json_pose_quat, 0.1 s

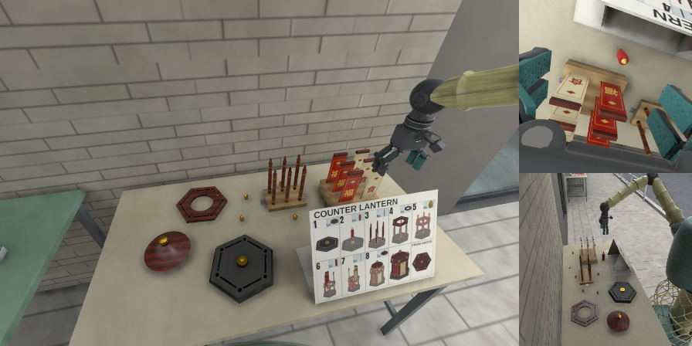R 668 -461 306, 0 0 -100, -16 99 0, 112. Base. Head -3 40. Camera 135 -6 759, 76 -4 -65, -5 -100 0
{"arm": {"position": [0.668, -0.461, 0.306], "rotation": [0.001, 0.080, -0.997, 0.002], "gripper": 0.112}, "base": [0.000, 0.000, 0.000], "head": [-0.052, 0.703]}

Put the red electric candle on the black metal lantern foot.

{"arm": {"position": [0.669, -0.436, 0.259], "rotation": [-0.005, 0.175, -0.984, 0.001], "gripper": 0.072}}
